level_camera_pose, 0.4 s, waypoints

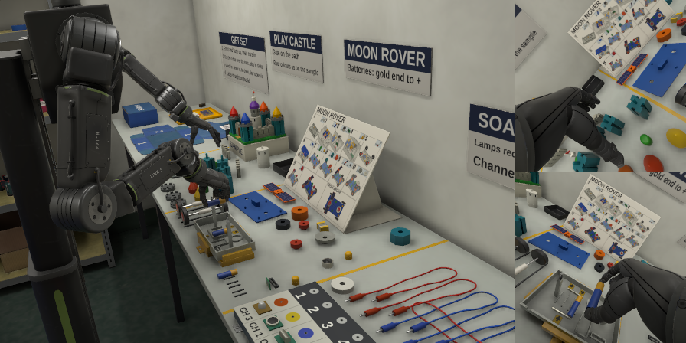R -159 514 1190, -9 97 23, 93 0 37, 30, tips 12 11 105, 12 68 105, 5 38 53, -8 35 47, -18 35 43. L -230 489 1613, 0 100 0, -98 0 -21, 81, tips 13 10 103, 18 -89 104, 3 -90 105, -11 -90 102, -24 -88 86. Base. Camera 1451, -3 35 94, 100 9 0
R460629548491597523593500537030t500500500i500500500m500500500r500500500l500500500 L443622653500600500402500479081t500500500i500500500m500500500r500500500l500500500 B500500500

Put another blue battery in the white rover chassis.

R457647561489595528593500538014t501514498i501487499l500499501
